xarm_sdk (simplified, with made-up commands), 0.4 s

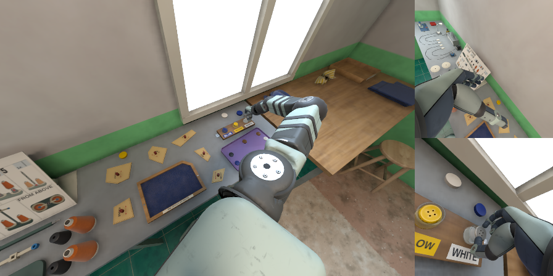R 313 -720 44, 0 0 -100, 75 -66 -1, 13, tips 14 20 91, 15 56 92, 6 37 55, -8 36 49. L 468 123 625, 48 -68 -56, -56 -73 40, 81, tips 13 10 103, 18 -89 104, 3 -89 105, -11 -90 102. Base. Head -50 54. Camera 100 -59 706, 38 -45 -81, -77 -64 0
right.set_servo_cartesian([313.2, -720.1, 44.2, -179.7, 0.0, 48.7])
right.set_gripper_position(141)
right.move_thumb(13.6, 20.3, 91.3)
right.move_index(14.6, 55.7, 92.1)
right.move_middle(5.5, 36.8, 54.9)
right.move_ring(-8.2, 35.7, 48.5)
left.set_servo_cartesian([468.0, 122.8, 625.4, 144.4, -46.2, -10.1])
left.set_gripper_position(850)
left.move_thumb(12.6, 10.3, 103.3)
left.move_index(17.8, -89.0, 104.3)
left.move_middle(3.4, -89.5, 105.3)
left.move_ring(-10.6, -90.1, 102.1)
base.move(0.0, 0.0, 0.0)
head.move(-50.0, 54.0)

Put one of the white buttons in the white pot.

right.set_servo_cartesian([313.1, -718.9, 44.1, -179.7, 0.0, 48.6])
right.set_gripper_position(107)
right.move_thumb(13.6, 21.3, 90.2)
right.move_index(15.0, 51.0, 90.0)
right.move_middle(5.5, 36.8, 56.4)
right.move_ring(-8.2, 34.8, 50.7)
left.set_servo_cartesian([466.9, 123.4, 625.8, 144.3, -46.3, -10.1])
base.move(-0.2, 0.1, 0.0)
